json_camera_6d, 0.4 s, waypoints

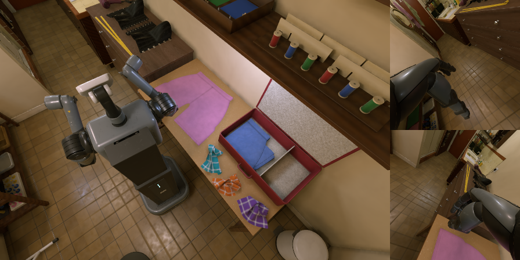R -414 -365 1282, -1 46 89, -52 -76 39, 17, tips 16 30 124, 25 63 125, 6 63 124, -14 64 121. L -774 -139 1202, 0 47 88, 52 76 -40, 96, tips 17 13 122, 29 -106 123, 6 -107 125, -18 -107 121. Base. Camera 1218, 0 -47 -88
{"right": {"position": [-0.414, -0.365, 1.282], "rotation": [-0.854, 0.456, -0.250, -0.519, -0.762, 0.386], "gripper": 0.017, "thumb": [0.016, 0.030, 0.124], "index": [0.025, 0.063, 0.125], "middle": [0.006, 0.063, 0.124], "ring": [-0.014, 0.064, 0.121]}, "left": {"position": [-0.774, -0.139, 1.202], "rotation": [0.857, -0.454, 0.244, 0.516, 0.756, -0.403], "gripper": 0.096, "thumb": [0.017, 0.013, 0.122], "index": [0.029, -0.106, 0.123], "middle": [0.006, -0.107, 0.125], "ring": [-0.018, -0.107, 0.121]}, "base": [0.000, 0.000, 0.000]}

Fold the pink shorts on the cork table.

{"right": {"position": [-0.413, -0.367, 1.284], "rotation": [-0.859, 0.448, -0.248, -0.512, -0.763, 0.395], "gripper": 0.017, "thumb": [0.017, 0.030, 0.124], "index": [0.025, 0.063, 0.124], "middle": [0.006, 0.064, 0.125], "ring": [-0.014, 0.064, 0.121]}, "left": {"position": [-0.774, -0.142, 1.204], "rotation": [0.857, -0.453, 0.246, 0.516, 0.755, -0.406], "gripper": 0.096, "thumb": [0.017, 0.013, 0.122], "index": [0.029, -0.106, 0.123], "middle": [0.006, -0.107, 0.125], "ring": [-0.018, -0.107, 0.121]}, "base": [0.028, -0.002, -0.183]}
